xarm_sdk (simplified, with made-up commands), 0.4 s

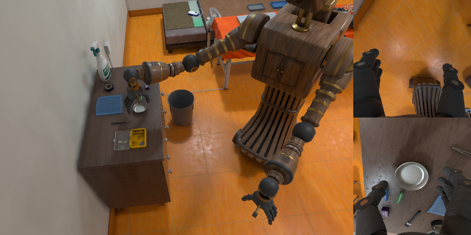R 649 -589 786, -4 -5 -100, 93 -37 -2, 105, tips 0 -61 145, 23 68 146, 0 61 147, -23 61 147. L 699 237 637, 0 0 -100, 0 -100 0, 126, tips 0 76 145, 23 -74 147, 0 -74 147, -23 -74 147. Camera 1228 278 1831, -47 -45 -76, -64 76 -6
right.set_servo_cartesian([648.9, -588.6, 785.9, -179.1, 3.7, 68.1])
right.set_gripper_position(709)
right.move_thumb(0.0, -61.5, 145.3)
right.move_index(23.0, 68.2, 145.5)
right.move_middle(0.0, 61.4, 147.0)
right.move_ring(-23.0, 61.5, 147.0)
left.set_servo_cartesian([698.6, 237.2, 636.7, -180.0, 0.1, 0.0])
left.set_gripper_position(850)
left.move_thumb(0.0, 75.8, 144.9)
left.move_index(23.0, -74.1, 146.5)
left.move_middle(0.0, -74.1, 146.5)
left.move_ring(-23.0, -74.1, 146.5)

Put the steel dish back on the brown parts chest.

right.set_servo_cartesian([626.0, -578.6, 819.5, -186.3, 4.9, 67.1])
right.set_gripper_position(802)
right.move_thumb(0.0, -69.4, 145.2)
right.move_middle(0.0, 67.3, 146.3)
right.move_ring(-23.0, 67.7, 146.8)
left.set_servo_cartesian([698.8, 235.6, 636.4, -180.0, 0.0, -0.1])
